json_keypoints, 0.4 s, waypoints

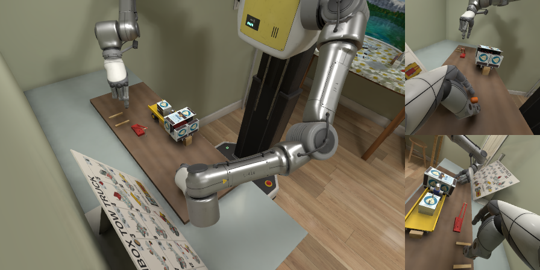R 607 -198 983, 0 0 -100, 38 93 0, 37, tips 13 14 134, 16 88 135, 6 47 80, -11 43 71. L 549 182 884, -68 -22 -70, -28 96 -3, 14, tips 15 -29 134, 17 -72 135, 7 -47 80, -11 -43 71. Base. Camera 879 523 1535, -49 -51 -70, -77 64 7
{"right": {"points": [607.4, -197.8, 1103.2, 596.0, -224.3, 983.2, 617.7, -171.6, 983.1], "thumb": [12.6, 14.2, 134.0], "index": [16.5, 87.6, 135.3], "middle": [6.3, 47.2, 80.2], "ring": [-10.6, 43.4, 70.9]}, "left": {"points": [630.8, 208.5, 967.6, 543.8, 198.5, 883.8, 553.3, 165.9, 884.7], "thumb": [15.1, -29.5, 134.1], "index": [16.6, -72.4, 135.1], "middle": [6.7, -46.8, 79.7], "ring": [-11.1, -43.3, 71.3]}, "base": [0.0, 0.0, 0.000]}

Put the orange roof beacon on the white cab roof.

{"right": {"points": [608.8, -197.9, 1102.3, 597.2, -224.4, 982.4, 618.8, -171.7, 982.2], "thumb": [13.0, 14.2, 134.1], "index": [16.5, 88.3, 135.3], "middle": [6.3, 47.2, 80.3], "ring": [-10.6, 43.8, 70.5]}, "left": {"points": [632.0, 205.6, 963.1, 545.4, 195.8, 879.2, 553.9, 166.3, 879.4], "thumb": [16.1, -33.4, 134.1], "index": [16.6, -69.4, 135.1], "middle": [6.6, -47.0, 80.0], "ring": [-11.1, -43.3, 71.4]}}
